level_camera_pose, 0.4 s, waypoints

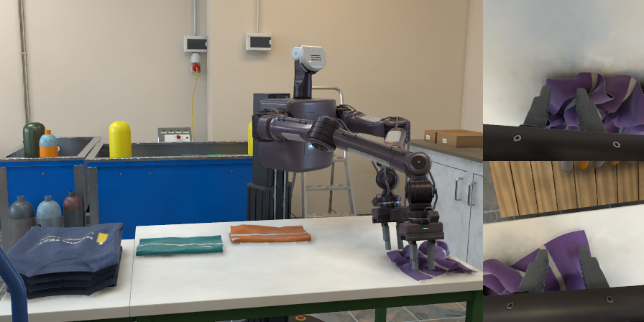R 514 515 1374, 4 98 -19, -99 1 -14, 37. L 481 512 1537, 6 95 -29, 99 -2 15, 30. Base. Camera 1349, 0 16 99, 100 0 0
R628629593504598481401501486037 L620628634506595471599498515030 B500500500

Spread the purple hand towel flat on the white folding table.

R629633593504598482401501485037 L621633633506595470599498514030
